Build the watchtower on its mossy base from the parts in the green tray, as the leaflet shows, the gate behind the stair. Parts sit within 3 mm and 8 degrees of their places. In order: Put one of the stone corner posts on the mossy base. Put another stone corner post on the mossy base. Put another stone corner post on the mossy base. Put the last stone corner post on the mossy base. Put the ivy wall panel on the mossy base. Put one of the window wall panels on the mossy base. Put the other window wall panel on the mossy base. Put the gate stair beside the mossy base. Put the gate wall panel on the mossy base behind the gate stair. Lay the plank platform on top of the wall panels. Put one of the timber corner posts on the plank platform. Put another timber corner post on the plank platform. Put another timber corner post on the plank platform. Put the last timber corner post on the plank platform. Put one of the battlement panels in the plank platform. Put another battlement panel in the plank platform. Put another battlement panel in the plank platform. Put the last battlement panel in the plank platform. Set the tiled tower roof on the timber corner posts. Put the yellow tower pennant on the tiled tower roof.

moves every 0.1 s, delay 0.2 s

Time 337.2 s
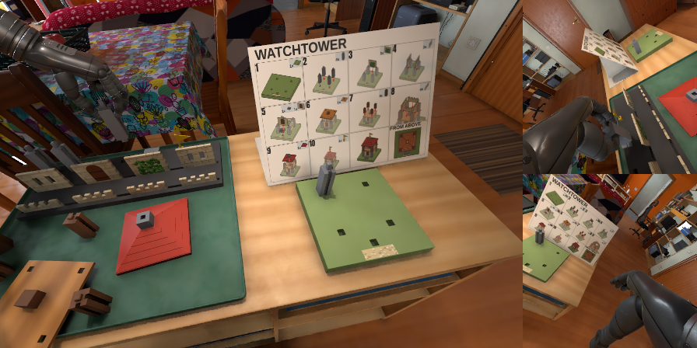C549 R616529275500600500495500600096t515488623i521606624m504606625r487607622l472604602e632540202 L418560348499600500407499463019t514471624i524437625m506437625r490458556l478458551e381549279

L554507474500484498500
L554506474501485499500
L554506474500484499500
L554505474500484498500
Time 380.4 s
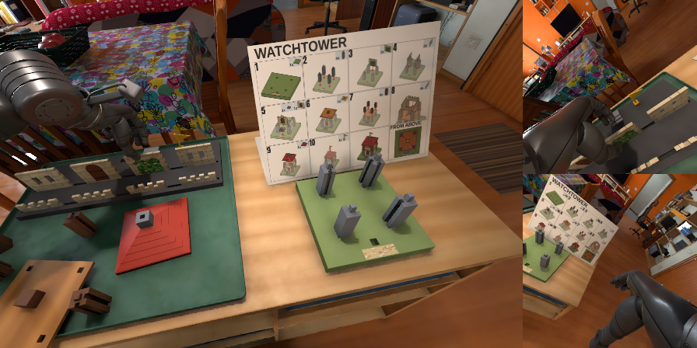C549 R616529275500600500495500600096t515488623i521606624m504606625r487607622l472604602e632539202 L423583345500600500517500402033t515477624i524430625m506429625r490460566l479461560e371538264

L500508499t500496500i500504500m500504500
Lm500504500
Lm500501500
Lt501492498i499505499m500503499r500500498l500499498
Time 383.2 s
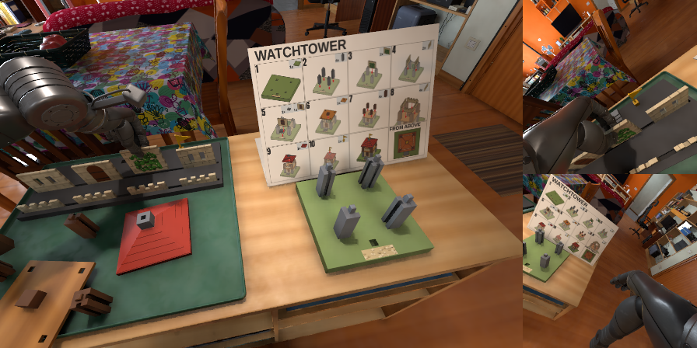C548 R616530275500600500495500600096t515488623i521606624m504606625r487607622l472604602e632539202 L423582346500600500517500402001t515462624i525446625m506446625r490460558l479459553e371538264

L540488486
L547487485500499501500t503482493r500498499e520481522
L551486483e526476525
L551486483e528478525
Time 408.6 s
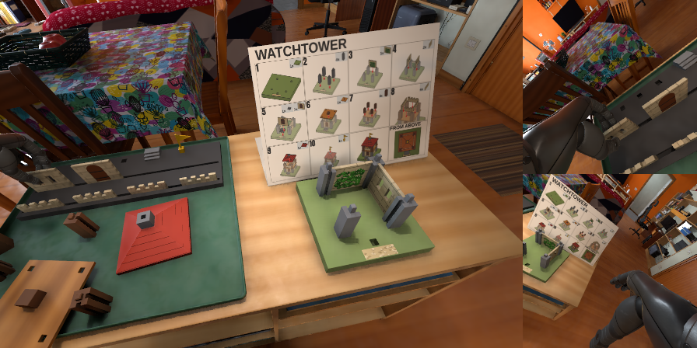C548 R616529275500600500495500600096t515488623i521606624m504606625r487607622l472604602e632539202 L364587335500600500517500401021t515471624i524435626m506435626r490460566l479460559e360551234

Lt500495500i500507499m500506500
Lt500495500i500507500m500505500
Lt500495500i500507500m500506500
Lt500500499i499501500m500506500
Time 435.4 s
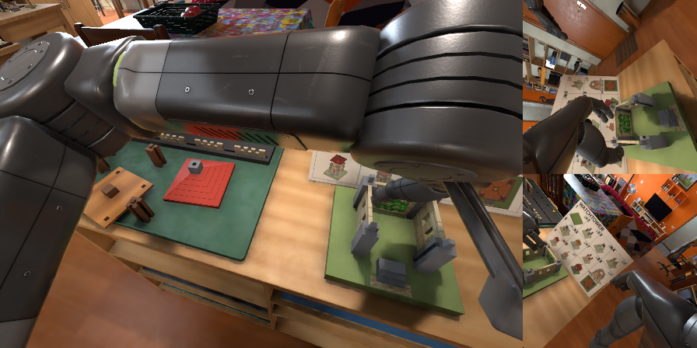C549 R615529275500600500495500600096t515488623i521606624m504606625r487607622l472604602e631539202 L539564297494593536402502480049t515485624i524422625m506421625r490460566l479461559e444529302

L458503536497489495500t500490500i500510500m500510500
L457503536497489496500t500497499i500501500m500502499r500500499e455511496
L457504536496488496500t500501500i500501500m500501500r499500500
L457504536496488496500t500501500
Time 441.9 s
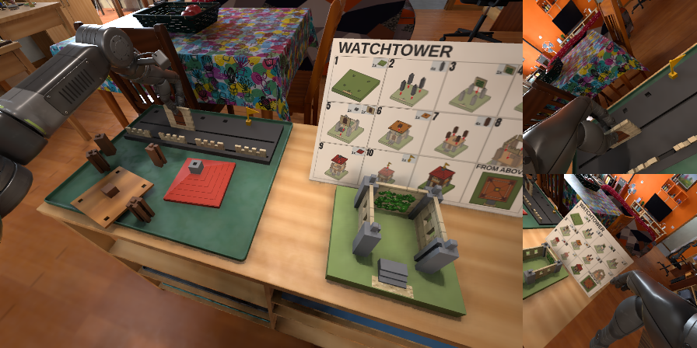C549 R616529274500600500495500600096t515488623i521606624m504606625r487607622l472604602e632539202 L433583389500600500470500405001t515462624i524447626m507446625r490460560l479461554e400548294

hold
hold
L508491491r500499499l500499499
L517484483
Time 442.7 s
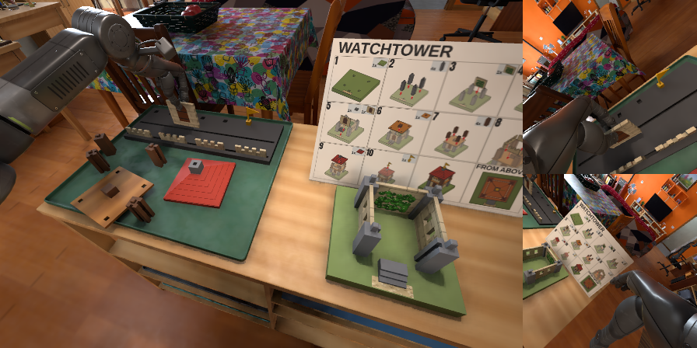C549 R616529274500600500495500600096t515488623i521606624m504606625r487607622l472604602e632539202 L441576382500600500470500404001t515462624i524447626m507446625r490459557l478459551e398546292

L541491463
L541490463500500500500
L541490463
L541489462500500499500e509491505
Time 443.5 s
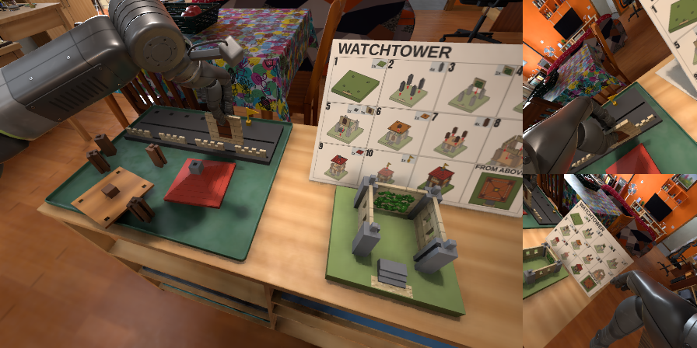C549 R616529275500600500495500600096t515488623i521606624m504606625r487607622l472604602e632539202 L477568350501600501471501404001t515462624i524447626m507446625r490458556l478458551e400540293

L540490463
L540490463500500499500e529486510
L541490463e532483509
L540490463
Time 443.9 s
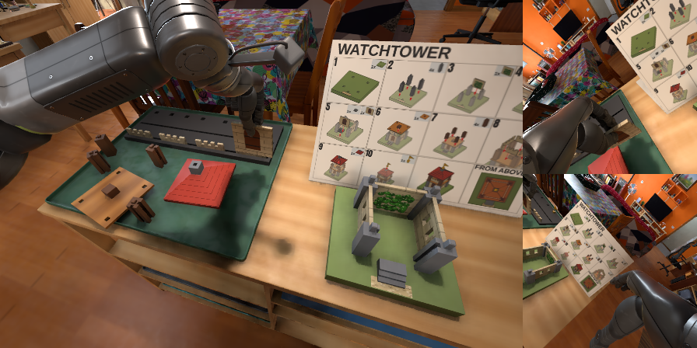C549 R616529275500600500495500600096t515488623i521606624m504606625r487607622l472604602e632539202 L492565337501600502471502404001t515462624i524447626m507446625r490458556l478458551e407537296

L540490462500500500500
L541490462
L540490463
L540490463500500499500
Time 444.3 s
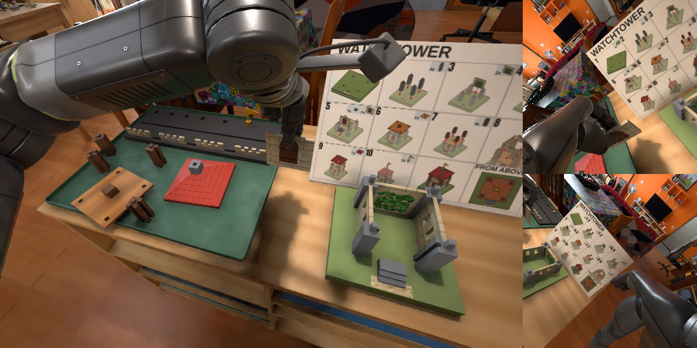C549 R616529275500600500495500600096t515488623i521606624m504606625r487607622l472604602e631539202 L509561322501600502471502404001t515462624i524447626m507446625r490458556l478458551e421530300

L540490462e545482497
L540490463e544471490
L540490463e543471486
L540491463501500499500
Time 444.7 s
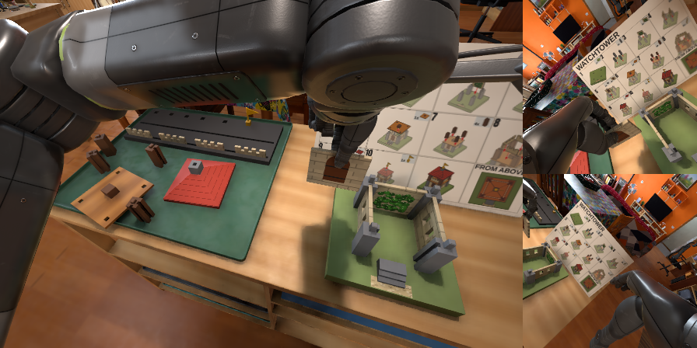C549 R615529275500600500495500600096t515488623i521606624m504606625r487607622l472604602e631539202 L526558307502600502472503404001t515462624i524447626m507446625r490458556l478458551e439524300

L538496464e547487485
L535501466t503482493r500499500e541481480
L525508476e527480481
L514512486e514486487
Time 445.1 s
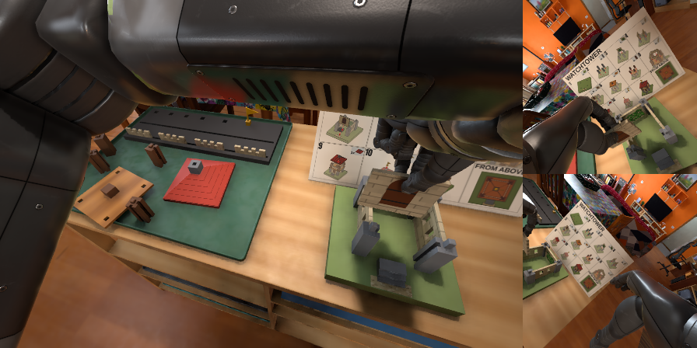C549 R615529275500600500495500600096t515488623i521606624m504606625r487607622l472604602e631539202 L542555292502600503472503404001t515462624i524447626m507446625r490458556l478458551e457515294

L505509494e507493493
L500503498e504498497
hold
hold
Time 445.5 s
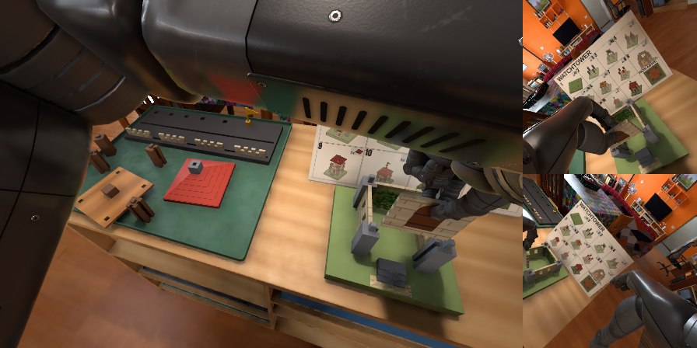C549 R615529275500600500495500600096t515488623i521606624m504606625r487607622l472604602e631539202 L548559287502600503472503404001t515462624i524447626m507446625r490457556l478458551e465509288

hold
hold
R499499499
L498499500500499500500
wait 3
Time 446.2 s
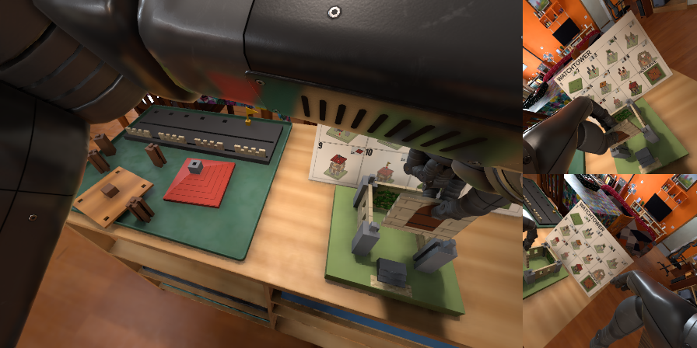C549 R615529275500600500495500600096t515488623i521606624m504606625r487607622l472604602e631539202 L548559287502600503472503404001t515462624i524447626m507446625r490457556l478458551e465508288

Lt503482493r500502501
hold
hold
Lr500502501
hold
Lr500502501
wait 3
L499500498501501499500
L499501498e500495497
L499505498e501496497
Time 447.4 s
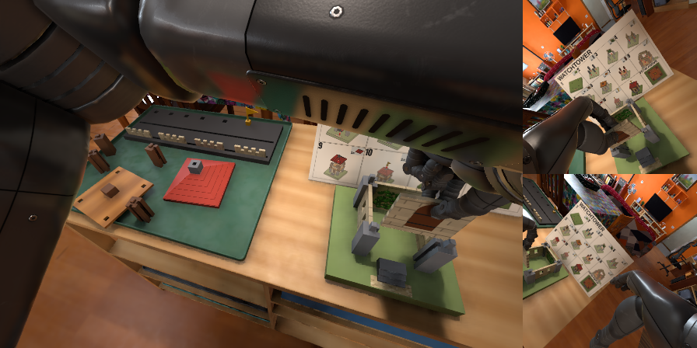C549 R615529275500600500495500600096t515488623i521606624m504606625r487607622l472604602e631539202 L548559287502600503473504404001t516462624i524447626m507446625r490461558l478458551e465508288

L498508499
L499512499
L499510500
L499506499
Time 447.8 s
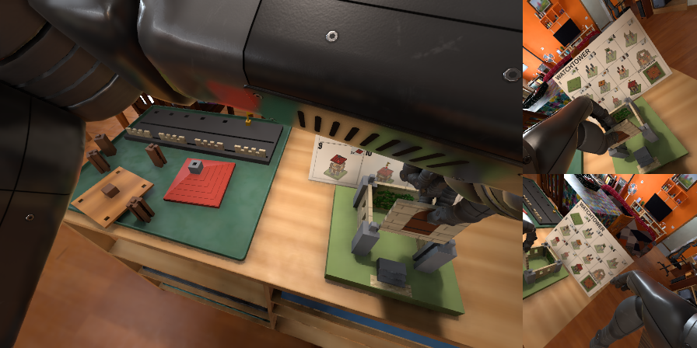C549 R615529275500600500495500600096t515488623i521606624m504606625r487607622l472604602e631539203 L548562287503600504472504404001t516462624i524447626m507446625r490461558l478458551e465508288

hold
hold
hold
hold
L499510499
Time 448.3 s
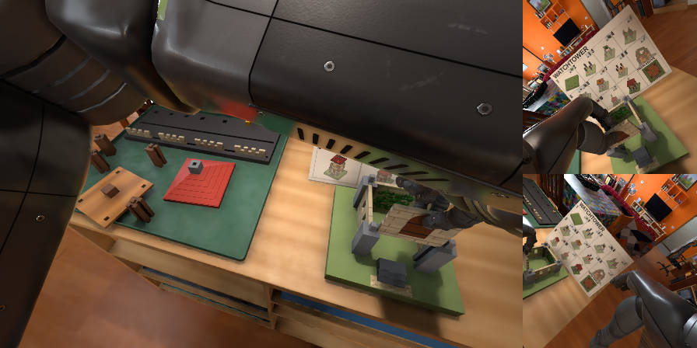C549 R615529275500600500495500600096t515488623i521606624m504606625r487607622l472604602e631539202 L548565287503600504472504404001t516462624i524447626m507446625r490461558l478458551e465509289

L499522499
L499531499
L499532500
L498529499e507526511
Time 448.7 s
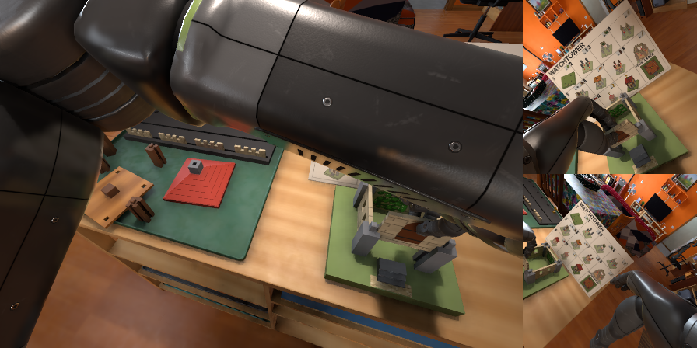C549 R615529275500600500495500600096t515488623i521606624m504606625r487607622l472604602e631539202 L548571287503600504472504404001t516462624i524447626m507446625r490461558l478458551e466511290

L499523499e505529512
L499513499e503520508
Le502509503
hold
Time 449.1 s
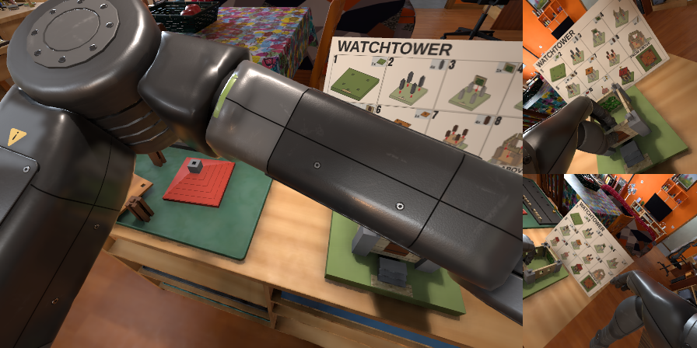C549 R615528274500600500495500600096t515488623i521606624m504606625r487607622l472604602e631538202 L548582286503600504472504404001t516462624i524447626m507446625r490461558l478458551e468521293

hold
hold
hold
Lt502486495i498508497m499506497r500501500
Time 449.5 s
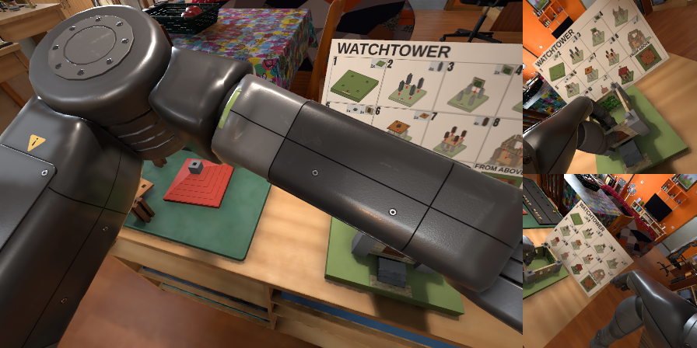C549 R615529275500600500495500600096t515488623i521606624m504606625r487607622l472604602e631539202 L548583287503600504472504404001t516462624i524447626m507446625r490461558l478458551e468523294

L499498499t501495499i499503499m500502499r500501500
Lt500501500i500499500m500499500r500499500
L499497500t500501500i500499500m500499500r500499500
Lt500502500i500498500m500498500
L498495500t500502500i500498500m500498500
L494485500500499500500t500505500i500493500m500494500r500500501l500501501
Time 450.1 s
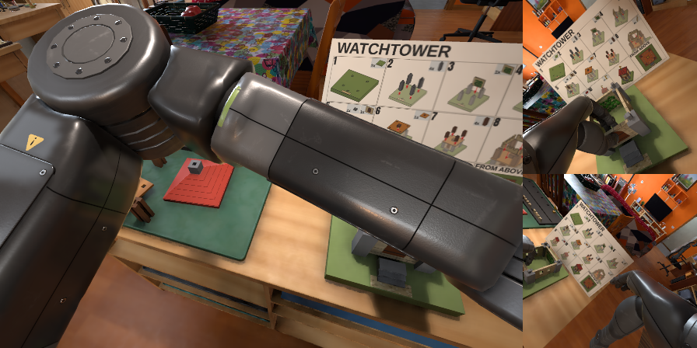C549 R615529275500600500495500600096t515488623i521606624m504606625r487607622l472604602e631539202 L548582287503600504472504404005t515464625i524445626m507444625r490461558l478458551e468522294

L486475502500497500500t500510500i500486500m500489500r500500502l500500503
L469473508500492499500t500515500i500484500m500485500r500499505l500501504e475485501
L454480512500488499500t500512500i500487499m499487500r500499504l501503504e463487505
L444490515499485500500t500507500r500500503l501502505e457493507
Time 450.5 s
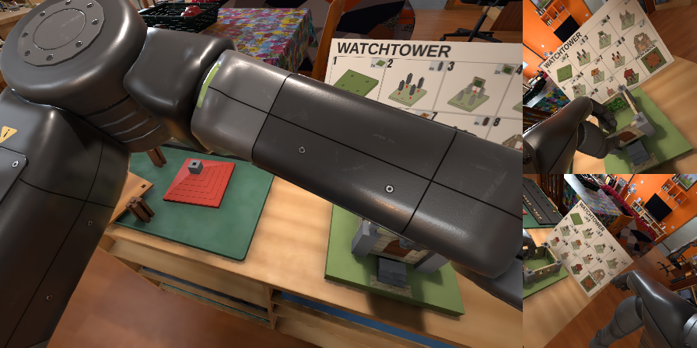C549 R615529275500600500495500600096t515488623i521606624m504606625r487607622l472604602e631539202 L542575288503600504477504403025t515474625i524432626m507434625r490461560l478459554e462518294

L443498515499485500500t500502500i500498499r500500502e457499507
L443503516499485500500r500500502e456501505
L443503516499485501500l500500502e455494499
L441504515499484501500r500499501e453490494
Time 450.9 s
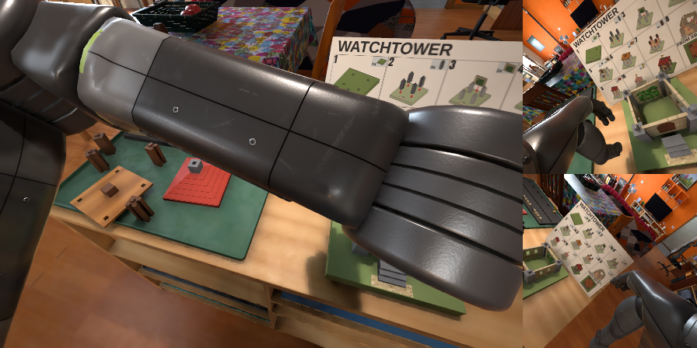C549 R615529275500600500495500600096t515488623i521606624m504606625r487607622l472604602e631539202 L523572294504600504495504400039t515480625i524426625m506426625r490461564l479461558e449516296

L442503515499485500500r500499501e453494492
L442503515499485500500
L442504516499485501500r500500501
L441504516499484501500
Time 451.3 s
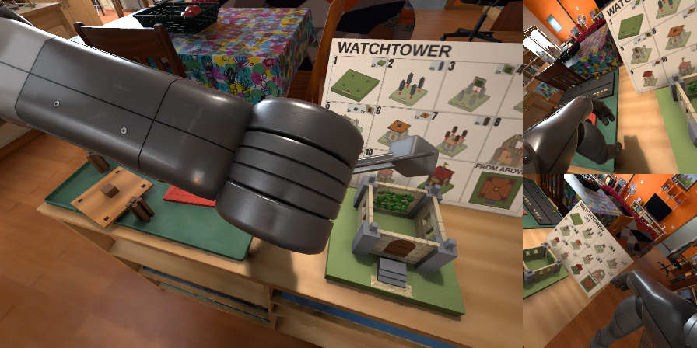C549 R615529275500600500495500600096t515488623i521606624m504606625r487607622l472604602e631539202 L499574300503600503516502401039t515480625i524426625m506426625r490460565l479461560e429514295

L442504516500485501500e452510486
L442503515500485501500e454509482
L443503515500485500500
L442503515499484500500
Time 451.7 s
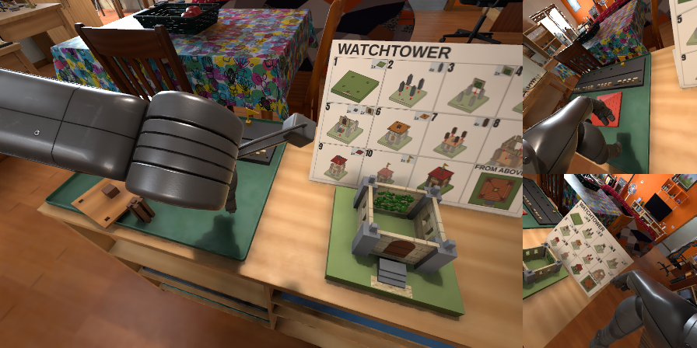C549 R616529275500600500495500600096t515488623i521606624m504606625r487607622l472604602e632539202 L476577307502600502537501407039t515480625i524426625m506426625r490460566l479461560e409519291

L442504516499484501500
L442503516499485501500
L443503515500485501500e466515473
L442504515500485500500e469514471
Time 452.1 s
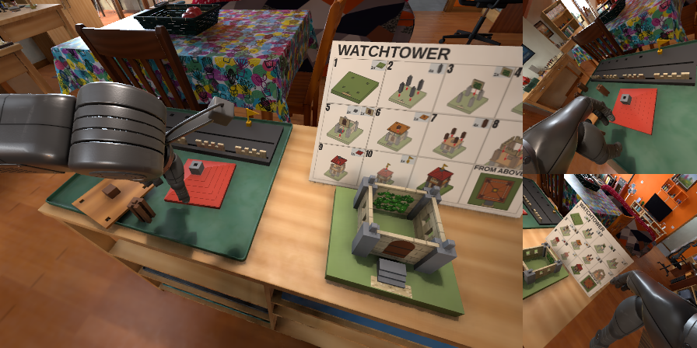C548 R616530275500600500495500600096t515488623i521606624m504606625r487607622l472604602e632539202 L453579314501600501556500417039t515480625i524426625m506426625r490460566l479461560e390525282

L442503516500485500500
L442503516500485501500
L443505515500485501500
L446509514500485501500
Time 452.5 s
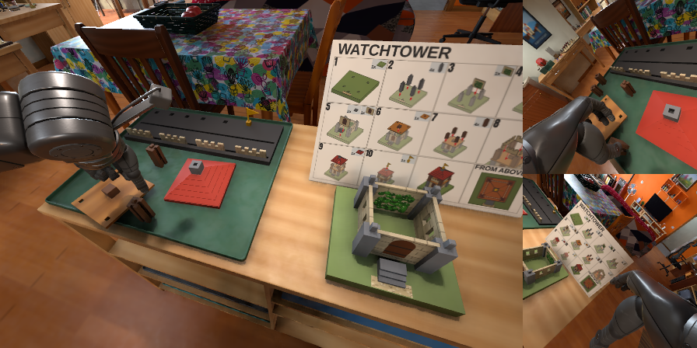C549 R616529275500600500495500600096t515488623i521606624m504606625r487607622l472604602e632539202 L426580322501600501574500433039t515480625i524426625m506426625r490460566l479461560e374534268

L451513513500486501500
L464517510500490501500
L479518505500495501500
L491511502
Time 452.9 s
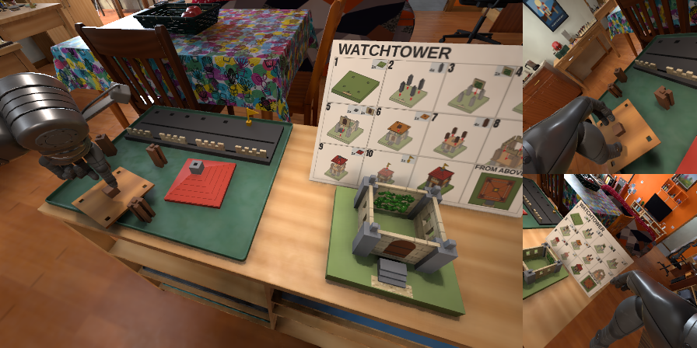C549 R616529275500600500495500600096t515488623i521606624m504606625r487607622l472604602e632539202 L408584327500600500585500447039t515480625i524426625m506426625r490460566l479461560e370539262

L498503500501499500500
hold
hold
hold
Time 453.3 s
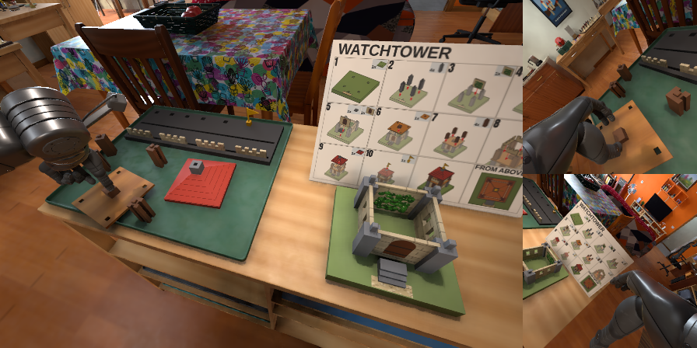C549 R616529275500600500495500600096t515488623i521606624m504606625r487607622l472604602e632539202 L405589328500600500586500450039t515480625i524426625m506426625r490460566l479461560e369542260

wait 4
L501499499
hold
hold
hold
L500507499
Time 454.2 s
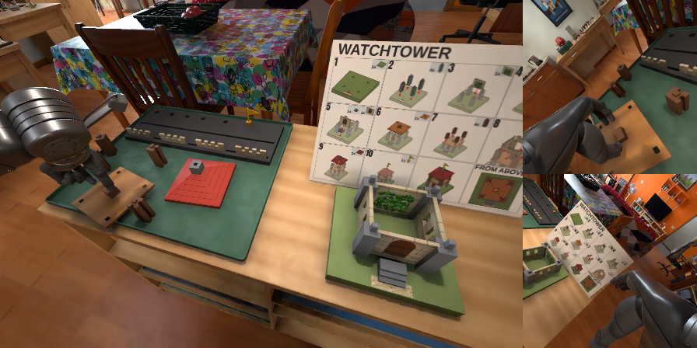C549 R616529275500600500495500600096t515488623i521606624m504606625r487607622l472604602e632539202 L405589328500600501586500450039t515480625i524426625m506426625r490460566l479461560e369541261

L501514498499500500500e501499503
L501517498
L501512499
L500507499
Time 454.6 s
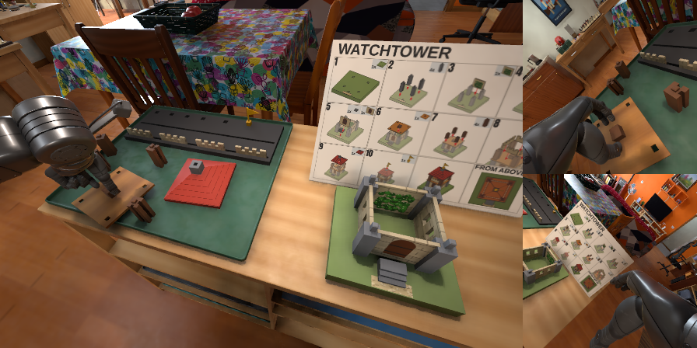C549 R616529275500600500495500600096t515488623i521606624m504606625r487607622l472604602e632539202 L405592327500600500586500450039t515480625i524426625m506426625r490460566l479461560e369542261

hold
L500500499
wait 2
Lt500494500i500505500m500506500
Lt500488500i500511500m500511500
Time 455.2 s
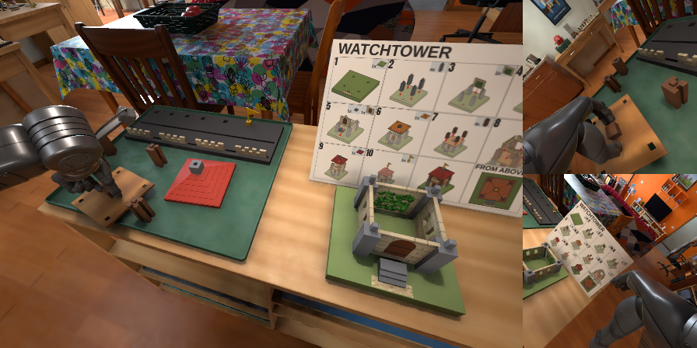C549 R616529275500600500495500600096t515488623i521606624m504606625r487607622l472604602e632539202 L406595327500600500587500450039t515480625i524426625m506426625r490460566l479461560e369542261

Lt500488500i500511500m500512500
Lt500498499i500501500m500501499
Lt501492497i499502499m500503498r500500499l500500499
Lt501485495i499505498m500506497r500500497l501500497
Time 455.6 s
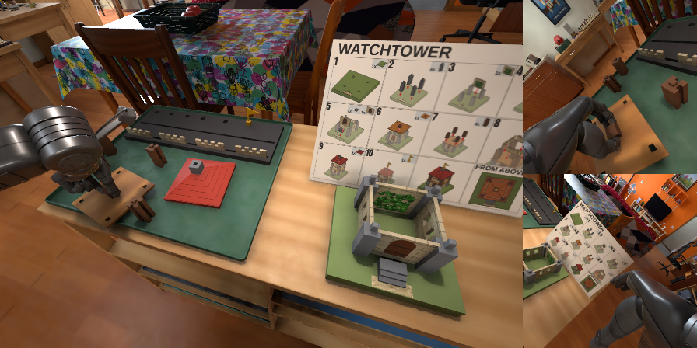C549 R616529275500600500495500600096t515488623i521606624m504606625r487607622l472604602e632539202 L406595327500600500586500450022t515472625i524435626m506435626r490460566l479461560e369542261

Lt501482495i499509498m500509497
Lr500500497
L500496499r500500497l501500497
L500490499r500500497
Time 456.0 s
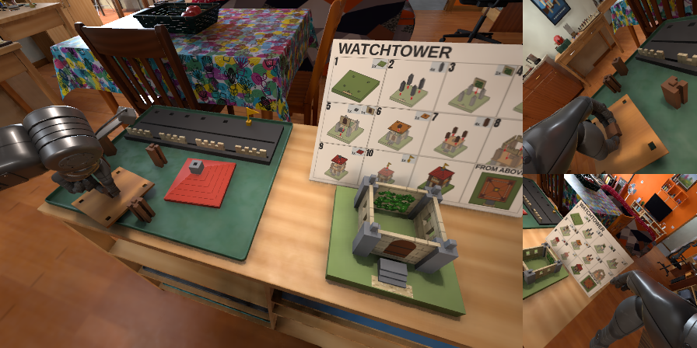C549 R616529275500600500495500600096t515488623i521606624m504606625r487607622l472604602e632539202 L406595327500600500586500450019t515469624i524435625m506435625r490460563l479461557e369542261

L500486500r500500497
L499485500r500500497l500500498
L499488499
hold
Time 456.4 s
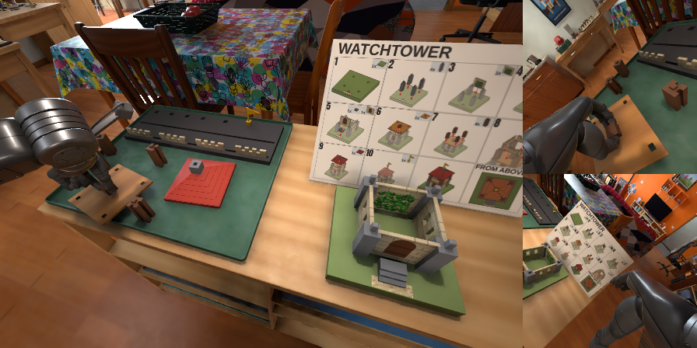C549 R616529275500600500495500600096t515488623i521606624m504606625r487607622l472604602e632539202 L406591327500600500586500450019t515469624i524435625m507435625r491460560l479461554e369541261

L500498499r499499498l500499498
hold
hold
L502485499500501500500
L506470498500502500500r500498499l500499499
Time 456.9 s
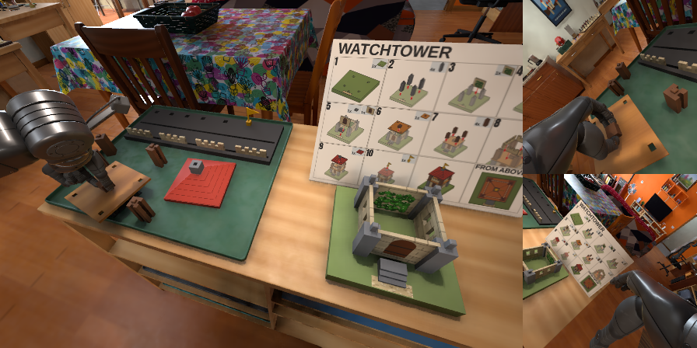C549 R616529275500600500495500600096t515488623i521606624m504606625r487607622l472604602e632539202 L406590327500600500586500450019t515469624i524435625m507435625r490460557l479460552e369541261

L518461496500505500500
L531463493500508500500e511481512
L543472491500511500500e515479517
L550482489500513500500e517480519
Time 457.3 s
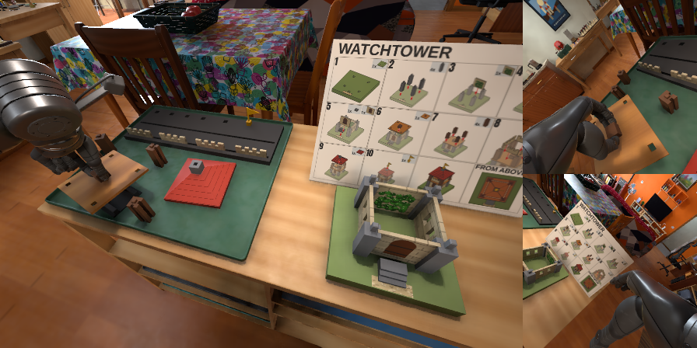C549 R616529275500600500495500600096t515488623i521606624m504606625r487607622l472604602e632539202 L411579326500600500584500446019t515469624i524435625m507435625r490458556l478459551e370538262

L554491488500514500500e520482522
L554495488500515500500e522484523
L554496489500515499500e525483523
L554496489500515499500e528482523
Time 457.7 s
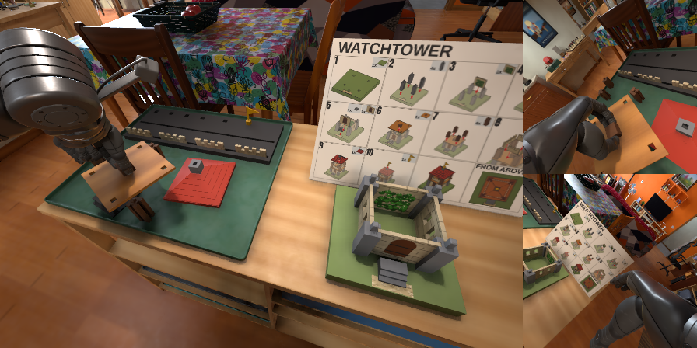C549 R616529275500600500495500600096t515488623i521606624m504606625r487607622l472604602e632539202 L431572322500600500572500431019t515469624i524435625m507435625r490458556l478459551e377530269

L554496489500514499500e534476521
L554497489500514499500e535476519
L554496488500514499500e537480519
L554496488500515499500e538485519
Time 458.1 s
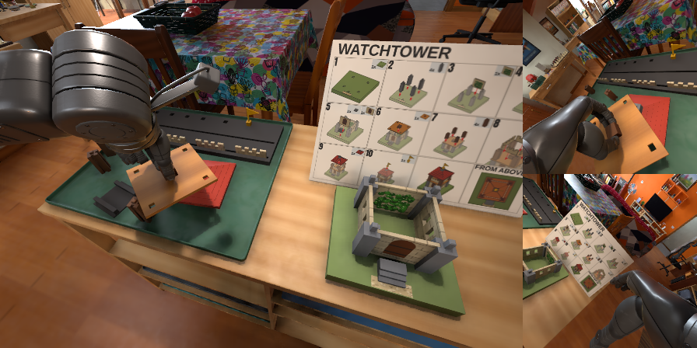C549 R616529275500600500495500600096t515488623i521606624m504606625r487607622l472604602e632539202 L454571318500600500557500418019t515469624i524435625m507435625r490458556l478459551e389522279

L553496489500515499500e541488518
L554496489500515499500e542490517
L553496489500514499500e542492515
L553497488501514499500e543492512
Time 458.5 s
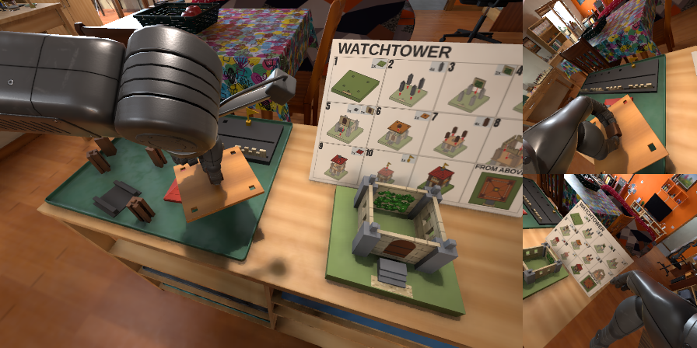C549 R616529275500600500495500600096t515488623i521606624m504606625r487607622l472604602e632539202 L479570313500600500536500407019t515469624i524435625m507435625r490458556l478459551e409513288

L553497488501515499500e543494510
L553496489500515499500e543494507
L554495489500515499500
L554496488501514499500
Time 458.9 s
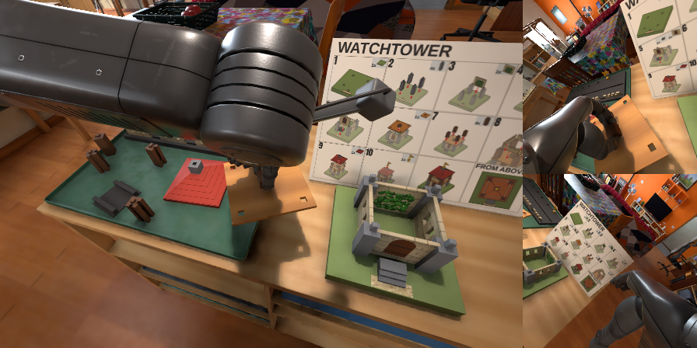C549 R616529275500600500495500600096t515488623i521606624m504606625r487607622l472604602e631539202 L498569309501600500519500402019t515469624i524435625m507435625r490458556l478459551e422511292

L553496488501514499500
L554496489500515500500
L553496489500515500500
L553496489501515499500
